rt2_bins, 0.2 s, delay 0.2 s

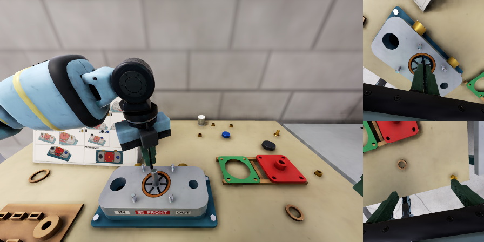R 370 -390 184, 0 -1 -100, -5 -100 1, 110. L 481 84 143, 0 0 -100, 50 -87 0, 4. Base. Camera 236 0 408, 86 0 -51, 0 -100 0

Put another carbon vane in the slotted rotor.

0 128 128 128 128 128 128 0 126 128 116 130 128 128 255 128 128 128
